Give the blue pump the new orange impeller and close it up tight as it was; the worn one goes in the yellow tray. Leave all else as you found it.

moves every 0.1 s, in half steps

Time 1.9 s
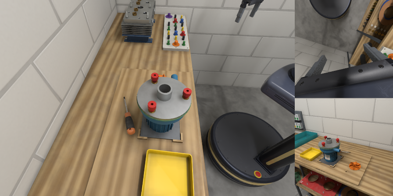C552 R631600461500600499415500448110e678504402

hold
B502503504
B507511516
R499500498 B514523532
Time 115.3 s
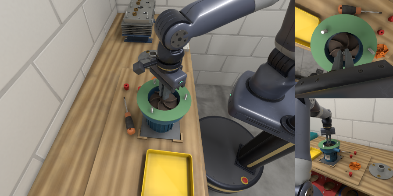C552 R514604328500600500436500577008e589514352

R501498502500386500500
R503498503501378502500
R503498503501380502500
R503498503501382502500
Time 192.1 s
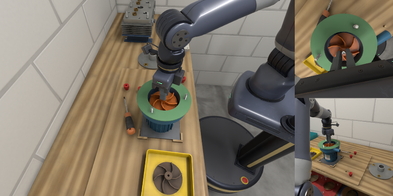C552 R514604328500600500550500586010e589513352

R501498502500612500500
R503500503498620501500
R503500503497622500500
R503500503499620498500
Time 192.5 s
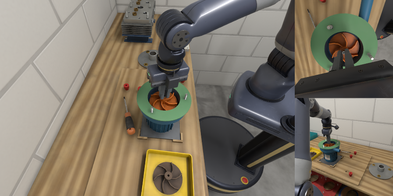C552 R514604328499600499598501519009e589513352

R503500503499622498500
R503500503499620498500
R503500503499622498500
R504500502499620498500
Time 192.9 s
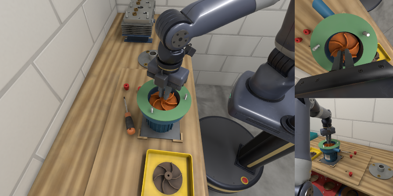C552 R514604328499600500576500435009e589513352

R505500503499622498500
R504500502499620498500
R504500502499622498500
R504500502499620498500
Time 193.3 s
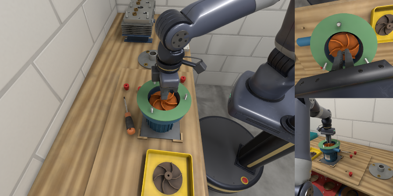C552 R514604328499600500495500400009e589513352

R504500502497618500500
R504500502497620500500
R506500500497622500500
R506500500497620500500
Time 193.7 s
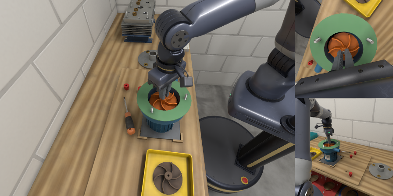C552 R514604329500600500419500441009e589513352

R504500499497620500500
R503500500497622500500
R503500500497622500500
R503498500500480500500
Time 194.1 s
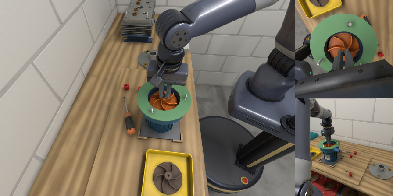C552 R514604329500600500404500526009e589513352

hold
hold
hold
hold
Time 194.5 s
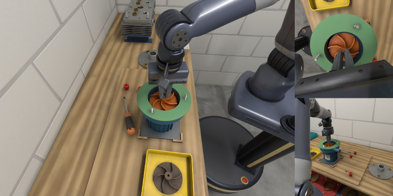C552 R514604329500600500400500494009e589513352

R503498500500524500500
R503498500500546500500
R501498502499536498500
R501498502499514498500
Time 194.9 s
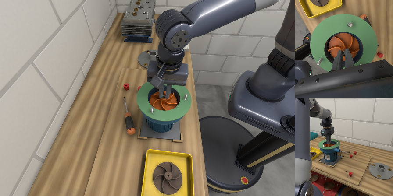C552 R514604328500600500401500514009e589514352

R503498503500504500500
hold
R501498502500502500513
hold
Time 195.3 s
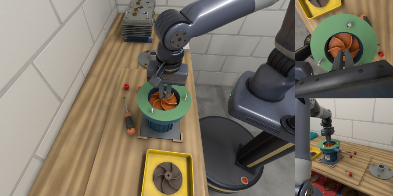C552 R514604328500600500401500517012e589514352

hold
hold
R503496500501498502540
R504476502501494502540
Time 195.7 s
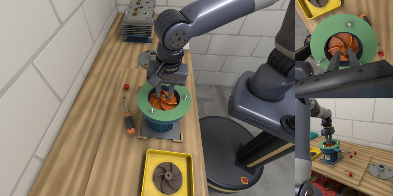C552 R514604329500600500401500517026e589514352

R502452506500490500535
R499436527500476500500
R500434552500462500500
R497456581500456500500
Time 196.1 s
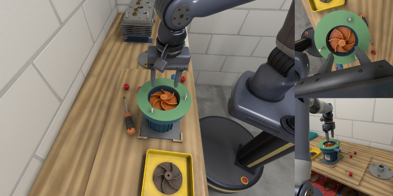C552 R513592334500600500400500499066e593511355

R495486600500458500500
R495500609500460500500
R495500609500462500500
R495498609502462499500
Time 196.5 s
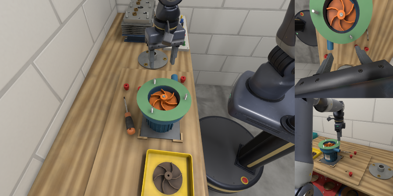C552 R512591356500600499405500469066e594510363

R494498612503460500500
R496500610501460502500
R496500610500460500500
R496498608502462499500
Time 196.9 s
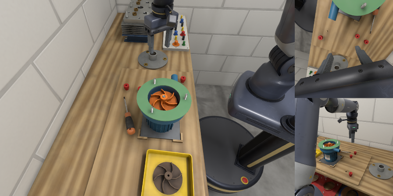C552 R511591380500600499418499443066e592511371

R495498609503462500500
R495500609501460502500
R496504608500460500500
R496514608502456499500
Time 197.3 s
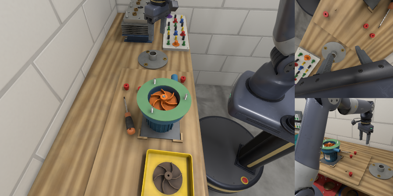C552 R509591403500600499438499421066e588514380

R495522603503454500500
R494536602501450502500
R496550595500448500500
R497566581502446499500
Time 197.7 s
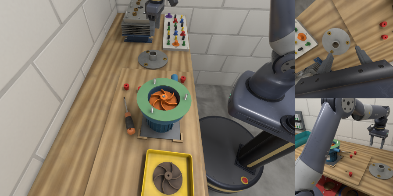C552 R508597423500600499466499406066e582521390

R498580567503446500500
R498592551501446502500
R500598537501450502500
R501598523501456502500
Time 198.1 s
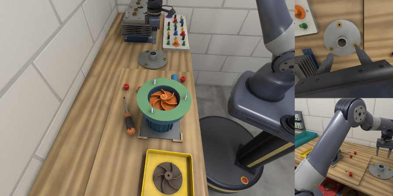C552 R507619437500600500509500400066e576529398

R502590512500462500500
R501572504500474500500
R501548502501488502500
R503524500501496502500
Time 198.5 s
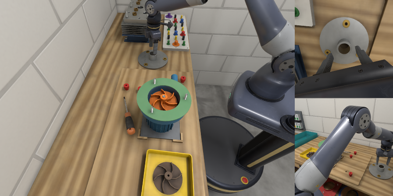C552 R507635439500600500529500404066e572536401

hold
hold
hold
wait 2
R502496499
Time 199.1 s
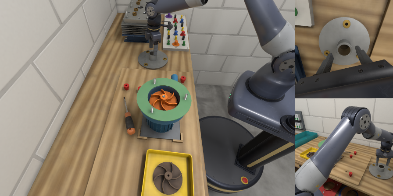C552 R507636439500600500529500404066e572536402

hold
hold
hold
R502524499
R502546499
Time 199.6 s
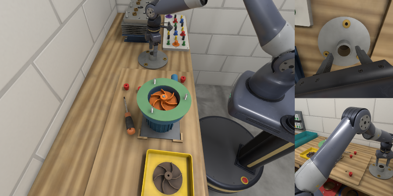C552 R507637438500600500529500404066e571537402

R503552497
R503542497
R502524499
R503508500
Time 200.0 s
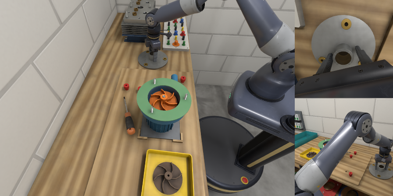C552 R507647438500600500529500404066e569541403

hold
R501498502500500500460
R501498502500500500460
R502498499500500500460
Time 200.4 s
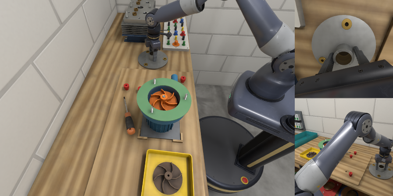C552 R507647438500600500529500404052e568541403

R502498499500500500460
R502498499500500500460
R502498499500500500490
R503498500500500500490
R503498500500500500490
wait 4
R502474499
R502446499
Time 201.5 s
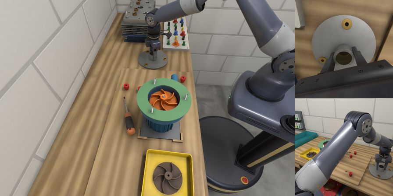C552 R507647438501600500529500404049e569540403

R500414500
R502392496
R502384490
R505388481
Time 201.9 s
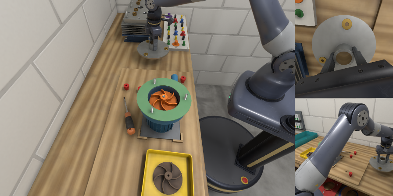C552 R507625437500600500529500404049e575531399

R504392468
R505394456
R507406442
R506414430
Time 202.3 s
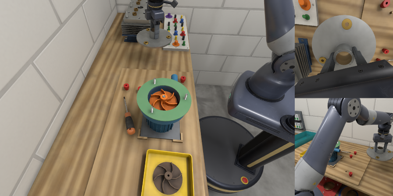C552 R508604428500600500529500404049e581522392

R506428414
R507442405
R509456399
R511468394
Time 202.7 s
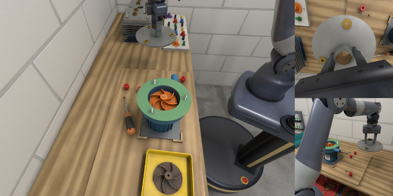C552 R509592408500600500529500404049e587515381

R511480394
R508488389
R510492390
R510494390
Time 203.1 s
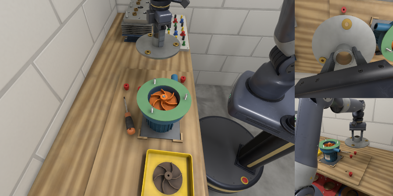C552 R510590388500600500529500404049e592511372

R509494393
R508494391
R510494390
R509496393
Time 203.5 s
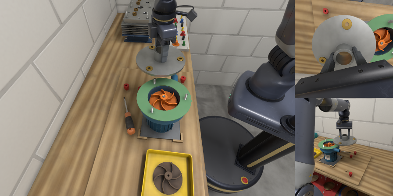C552 R512590364500600501529500404049e594510364

R509494393
R509494393
R511494397
R508498407
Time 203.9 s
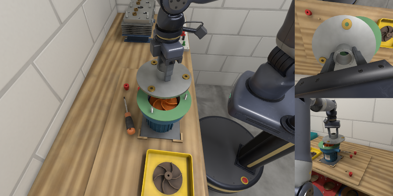C552 R513590337501600501529500404049e593510356

R505510438
R506522469
R504516492498500501500
hold
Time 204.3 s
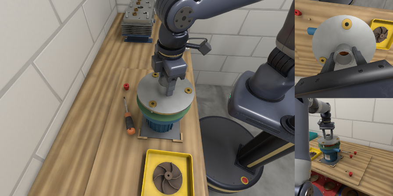C552 R514594328500600500529500404049e592512352

hold
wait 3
R503494503
hold
hold
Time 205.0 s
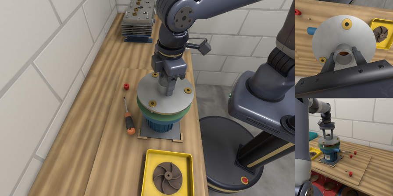C552 R514594328500600500529500404049e592512352

hold
R501496502
R501500502
R501502502
R501504502
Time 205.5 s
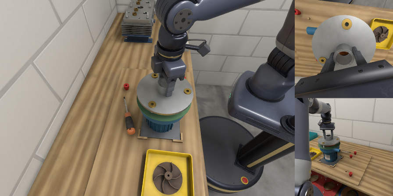C552 R514594328500600500529500404049e592512352

R501504502
R501504502
R504504502
R504506502
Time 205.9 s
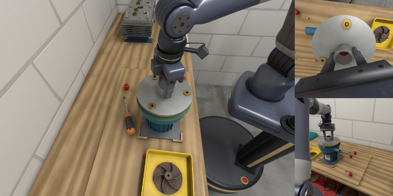C552 R514597329500600500529500404049e591512352

R503504500
R501504502
R503504500
R503504500
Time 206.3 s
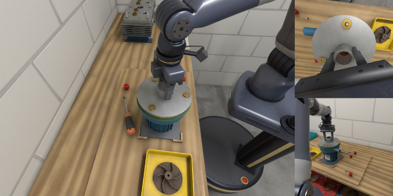C552 R514599329500600500529500404049e591512352

R503504500
R501506502
R501506502
R504504502
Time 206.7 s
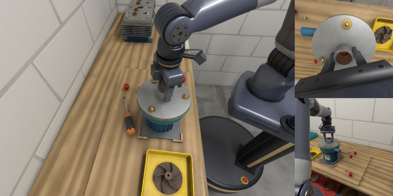C552 R514601328500600500529500404049e590513352

R504502502
hold
hold
R501494502
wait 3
R503498500500500500517
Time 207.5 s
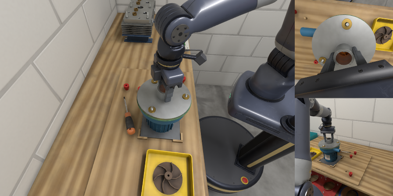C552 R514602329500600500529500404050e590513352

hold
hold
hold
R501492502
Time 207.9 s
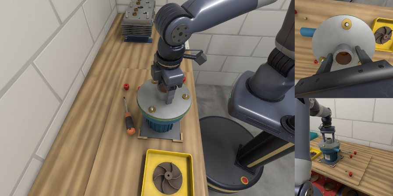C552 R514601328500600500529500404066e590513352

R501472502
R506456510500502500500
R517448530500506500500
R529454554500510500500
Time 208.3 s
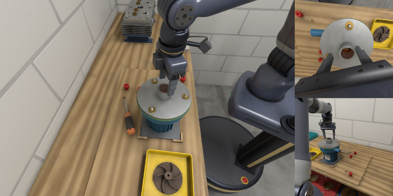C552 R515594331500600500528500404066e593511354

R543474576500514500500
R549494590500514500472
R552498597500514500500
R550498594500514500500
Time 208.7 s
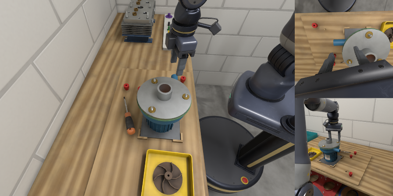C552 R526590351500600500516500401053e604505361

R551500595500516500500
R550506594502516499500
R550516594502516499500
R546530589502518499500
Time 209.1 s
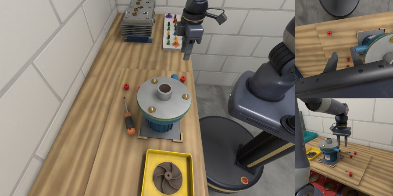C552 R536593371500600499504499400038e614502366

R544546583500520500500
R538562573501520502500
R529578557503520500500
R522590542502518499500
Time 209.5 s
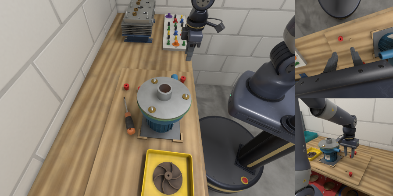C552 R544608385500600500489500401038e614503370

R515598527500516500500
R507600515500516500500
R505600506500516500500
R501584502500512500500
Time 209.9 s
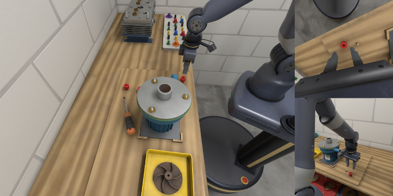C552 R545629388501600499478500403038e602507374

R500564500501508502500
R502540499
R503516500
hold
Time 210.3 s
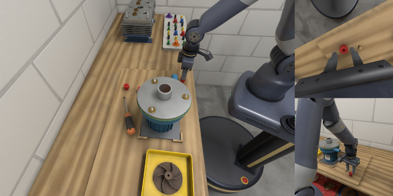C552 R545637388500600500475500403038e594510376

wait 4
R500500500
hold
hold
R502498499
hold
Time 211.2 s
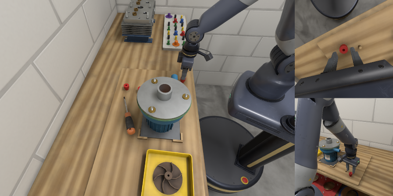C552 R545637388500600500475500403038e594510376

R503500500
R501516502
R501536502
R503542500
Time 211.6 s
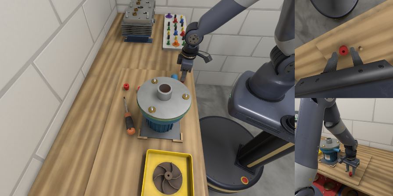C552 R545639388500600500475500403038e591512376

R503538500
R503522500
R501508502
hold
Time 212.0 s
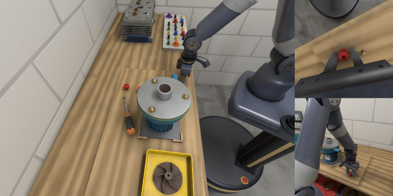C552 R545646388500600500475500403038e587514377

R503498500500500500462
R503498500
hold
hold
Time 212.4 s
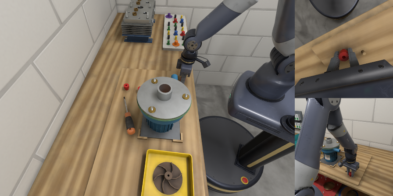C552 R545646388500600500475500403025e587514377

hold
hold
R500476500
R500450500500496500500
R503422500500468500500
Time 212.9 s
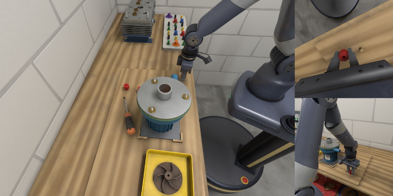C552 R545639388500600500480500402025e591512376

R503406500500438500500
R503398500500420500500
R500400497500410500500
R499402490502406499500
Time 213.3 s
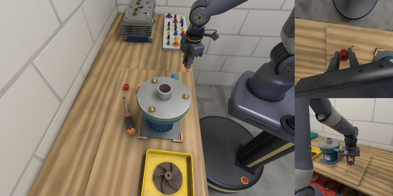C552 R545617387499600500540500408025e607505372

R497412484502408499500
R495420475500406497500
R496432467499406498500
R492440457500406500500
